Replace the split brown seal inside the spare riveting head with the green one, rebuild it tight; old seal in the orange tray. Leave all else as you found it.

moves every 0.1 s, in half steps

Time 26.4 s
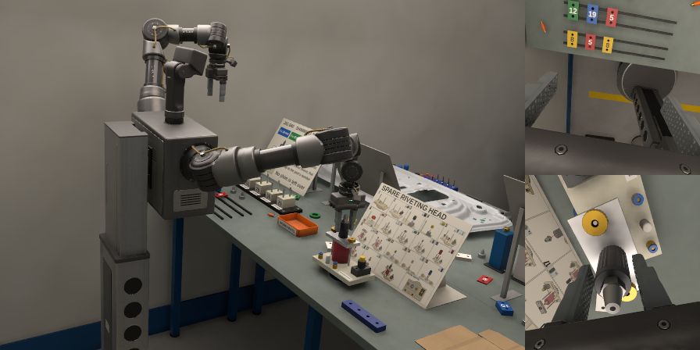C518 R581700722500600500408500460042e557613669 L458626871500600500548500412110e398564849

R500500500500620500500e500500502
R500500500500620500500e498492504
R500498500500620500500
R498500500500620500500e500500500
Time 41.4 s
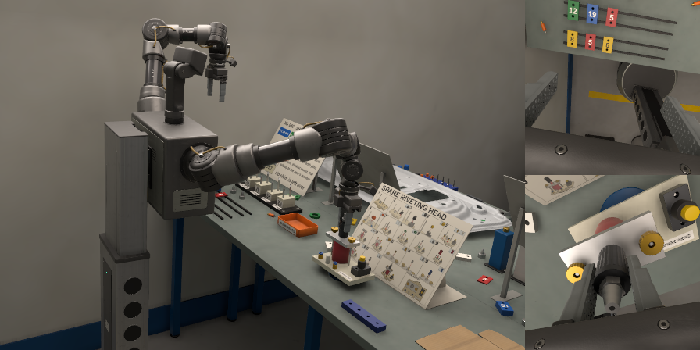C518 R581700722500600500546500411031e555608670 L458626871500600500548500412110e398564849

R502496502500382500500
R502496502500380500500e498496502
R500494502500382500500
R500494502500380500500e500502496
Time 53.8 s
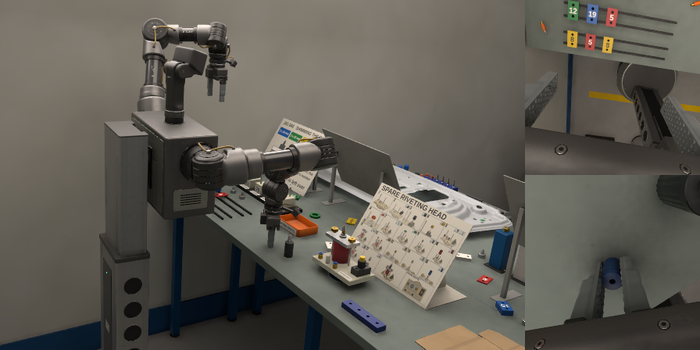C518 R522737760500600500504500400018e555635721 L458626871500600500548500412110e398563849

R500500500500500500520
hold
hold
hold
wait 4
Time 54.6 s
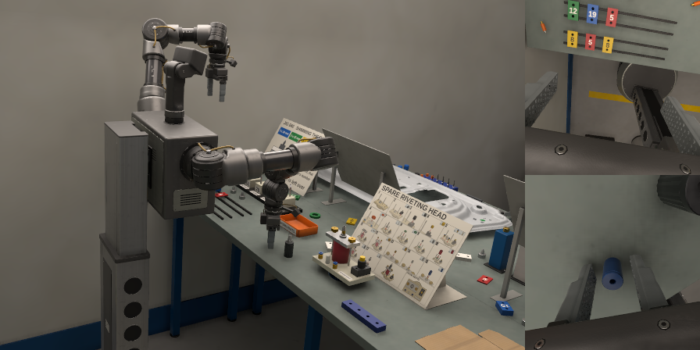C518 R522737760500600500504500400038e555635721 L458626871500600500548500412110e398563849

hold
R500484500
R498462498
R498430500500510500500
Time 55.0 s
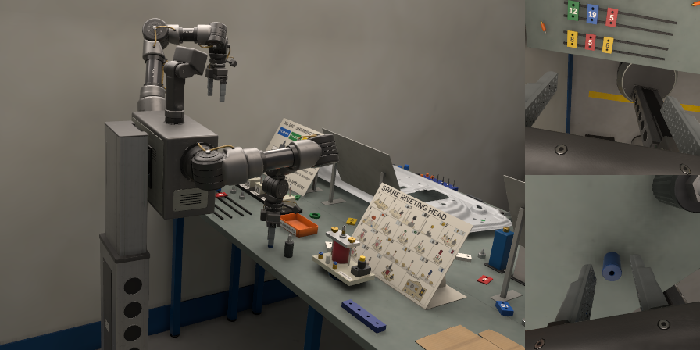C518 R522732760500600500504500400038e555632720 L458626871500600500548500412110e398563849

R500406500500524500500
R504390498500538500500
R509388493500546500500e488406463
R523388487500554500500e486408451
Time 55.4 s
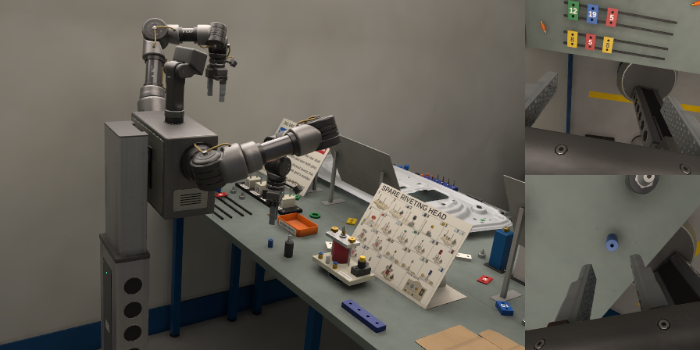C518 R523710759500600501476501403038e554616715 L458626871500600500548500412110e398563849

R538392479498558500500
R557408469498562500500
R576428459500562500497
R593450451500560500500
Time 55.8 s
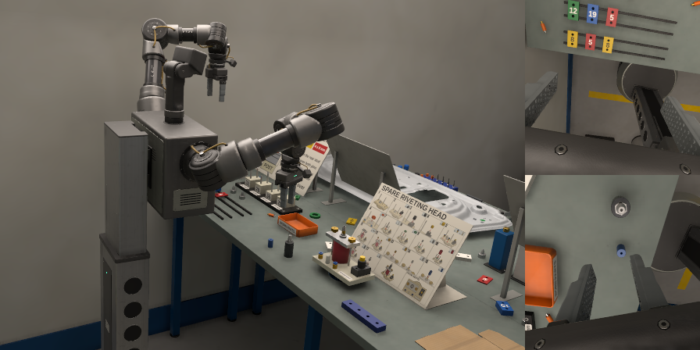C518 R533694754500600500442500419038e553603700 L457626871500600500548500412110e398563849

R598470446500556500500e502486419
R602486444500550500500e498484430
R604494443500548500500e499492438
R604498445500546500500e504508447
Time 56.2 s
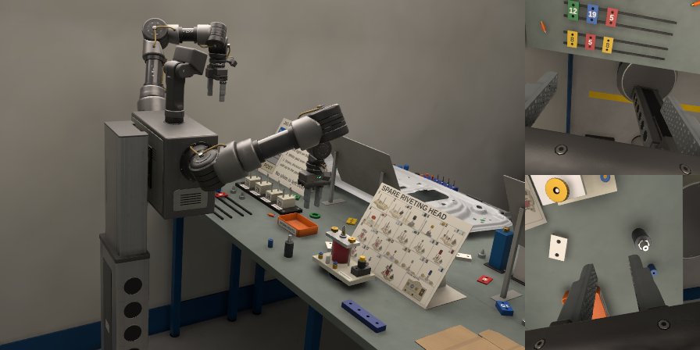C518 R554690743499600500416500446035e553600684 L458626871500600500548500412110e398563849

R602502444498546498500e505514455
R591518449498546498500
R576538459500546498500
R546554476500534498500
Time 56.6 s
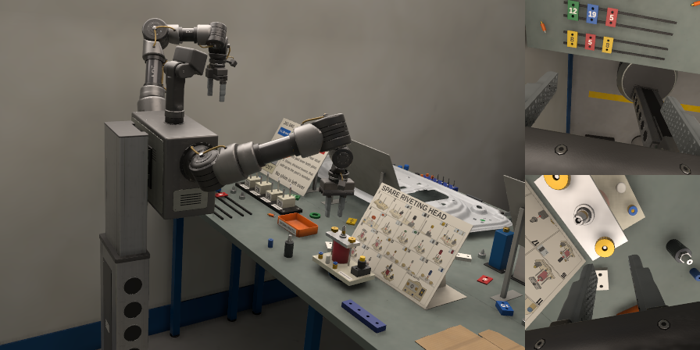C518 R574695732499600500402500479035e555605677 L458626871500600500548500412110e398563849

R519560490
R502556500500504498500
R498548502500500500479
R498530502
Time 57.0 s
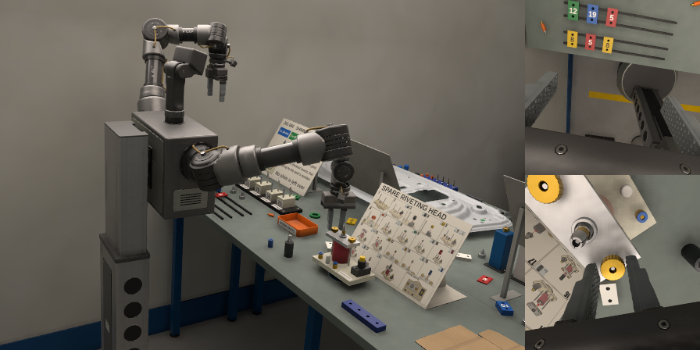C518 R575705732499600500401499483024e558613677 L458626871500600500548500412110e398563849

R498514500
hold
hold
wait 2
R500506500500452500500
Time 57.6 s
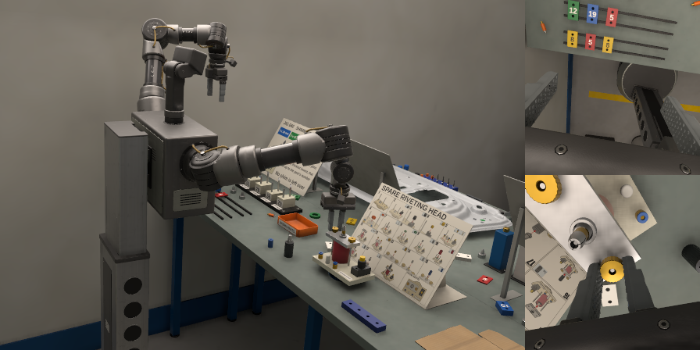C518 R575705732500600500401500483023e558614677 L457626871500600500548500412110e398563849

R500506500500406500500
R500506500500382500500
R500506500500378500500
R500506500500376500500
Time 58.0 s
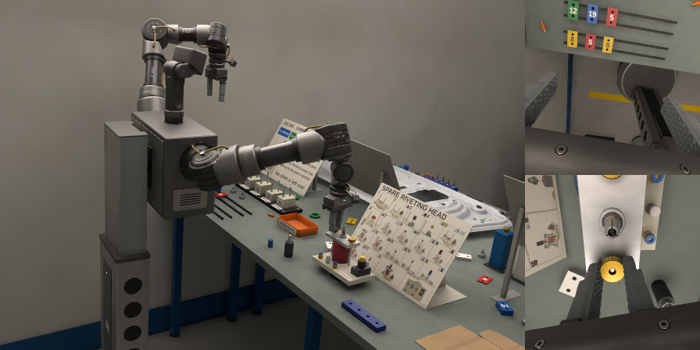C518 R575705732500600500430500429023e558612678 L457626871500600500548500412110e398563849

R500506500500378500500e500500502
R500506500500380500500
R500506500500378500500e502506498
R500506500500378500500
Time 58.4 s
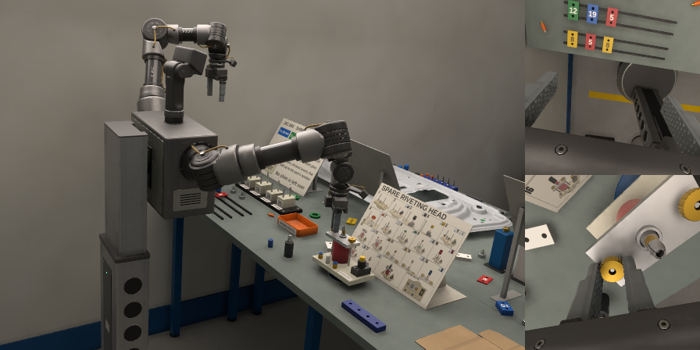C518 R575705732500600500517500402023e558611678 L457626871500600500548500412110e398563849

R500506500500378500500
R500506500500378500500e502506500
R500506500500378500500
R500506500500378500500
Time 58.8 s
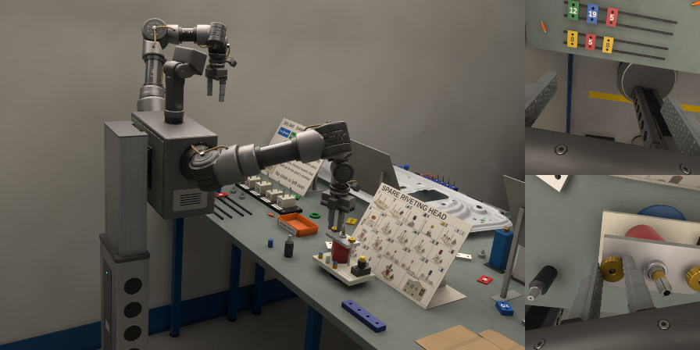C518 R575705732500600500586500448023e557611678 L457626871500600500548500412110e398564849

R500506500500378500500e502506500
R500506500500378500500
R500506500500378500500
R500506500500378500500e502506502
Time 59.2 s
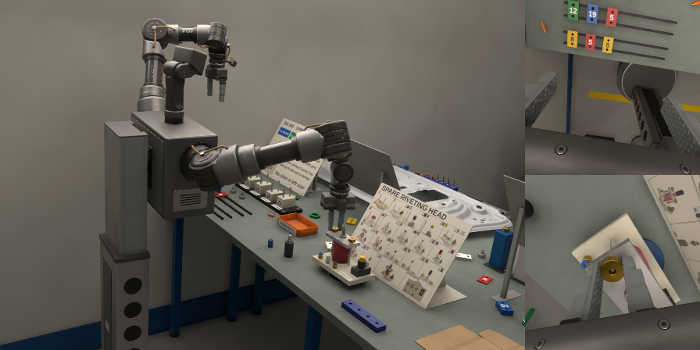C518 R575705732500600500596500529023e557611678 L457626871500600500548500412110e398563849

R500506500500378500500
R500506500500378500500
R500506500500386500512
R500506500500424500500
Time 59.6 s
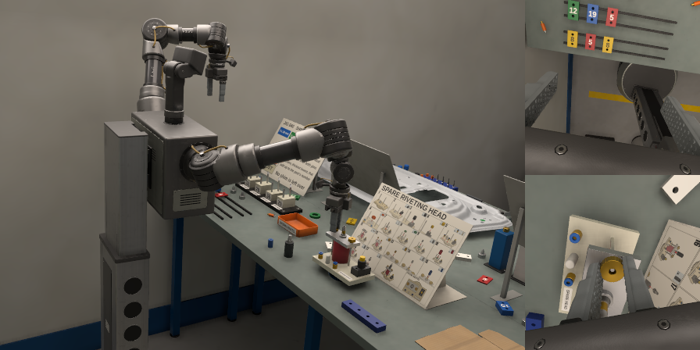C518 R575705732500600500551500586023e557610678 L457626871500600500548500412110e398563849

hold
R500502500500494500500
R498498500500506500500
R498498500500546500500
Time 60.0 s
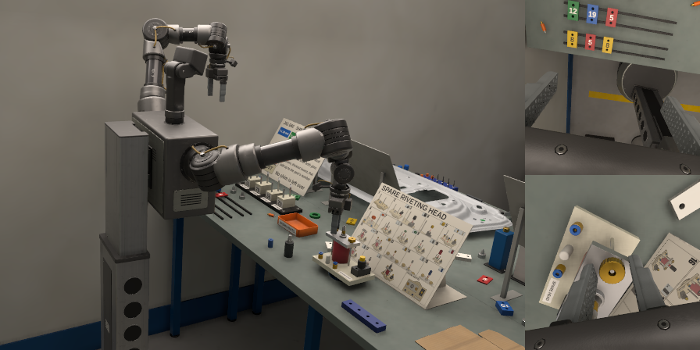C518 R575706732500600500530500595035e557610679 L458626871500600500548500412110e398563849

R498500500500590500500
R500500500500614500500
R502500500500618500500
R500500500500620500500e504512498
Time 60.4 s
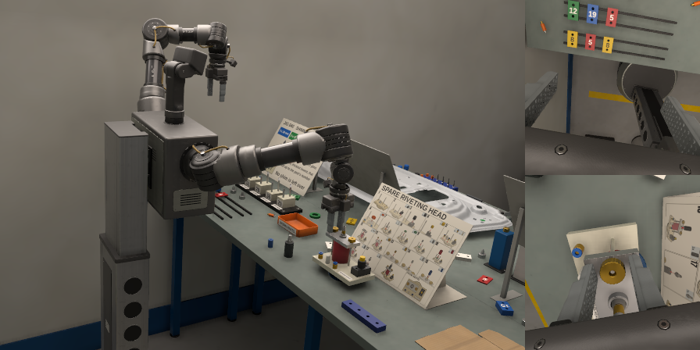C518 R575706732500600500586500552035e558613677 L458626871500600500548500412110e398563849

R500500500500620500500
R498500500500618500500
R500500500500620500500
R502500500500620500500e503512496
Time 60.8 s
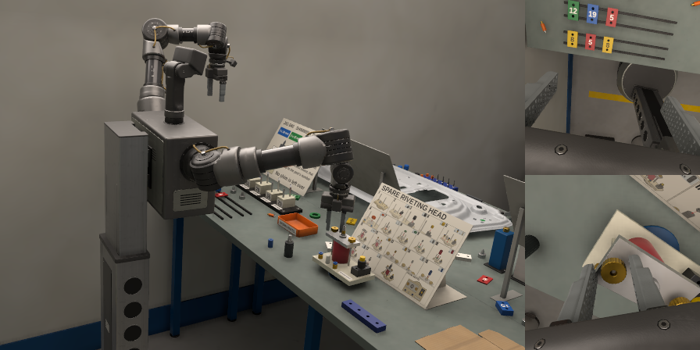C518 R575706732500600500598500480035e559616676 L458626871500600500548500412110e398563849

R500500500500618500500e498494502
R500500500500618500500
R498498500500620500500e500502500
R500500498500620500500e498494504
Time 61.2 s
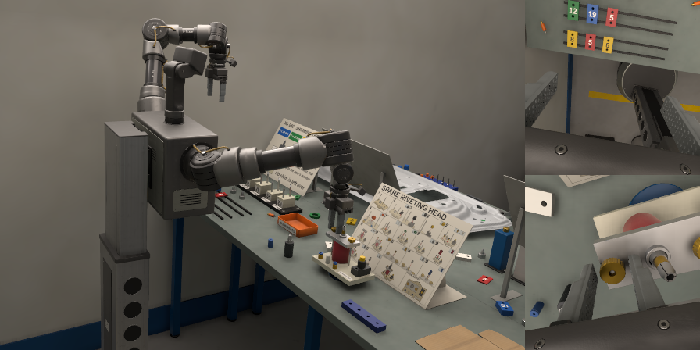C518 R575706732500600500541500409035e559617676 L458626871500600500548500412110e398564849

R500500500500620500500
R500500500500618500500
R500502498500620500500e500498502
R500500500500618500500
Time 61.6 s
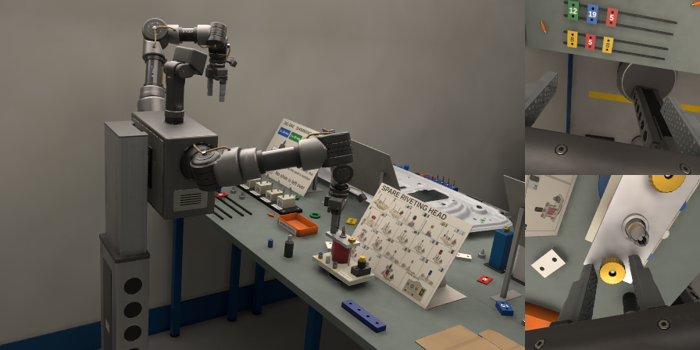C518 R575706732500600500458500409035e559617676 L458626871500600500548500412110e398563849

R500498500500618500500e500500502
R498500500500620500500e498496502
R500500500500620500500
R500500500500620500500e500502500
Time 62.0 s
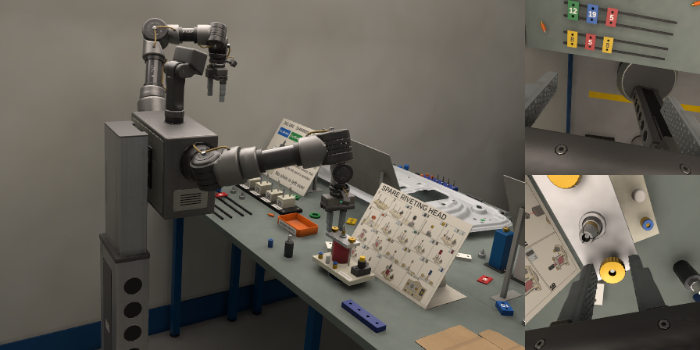C518 R575706732500600500404500471035e559616676 L458626871500600500548500412110e398563849

R500500498500620502500e500498500
R500498500500620500500e498492502
R500500500500618500500
R498502500500618500500e503514496
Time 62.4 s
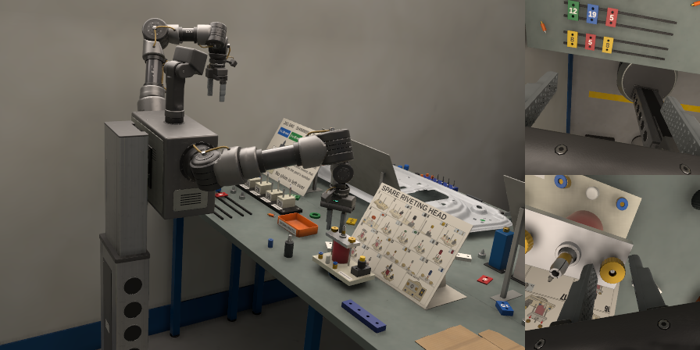C518 R575706732500600500415500552035e559616677 L458626871500600500548500412110e398563849

R500500500500612500483
R500500500500572500500
R500500500500530500500
hold
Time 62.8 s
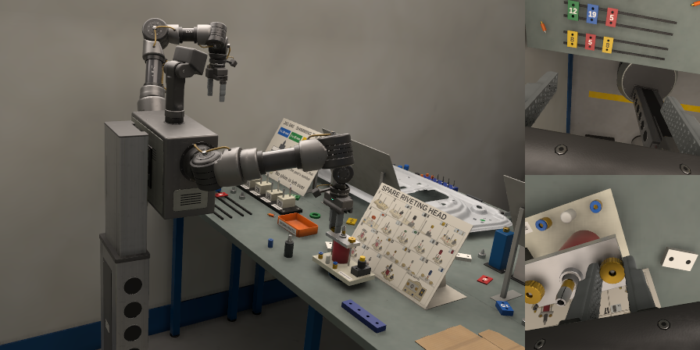C518 R575706732500600500454500589024e560619676 L458626871500600500548500412110e398563849

hold
hold
R500500500500452500500e497488504
R500500500500406500500
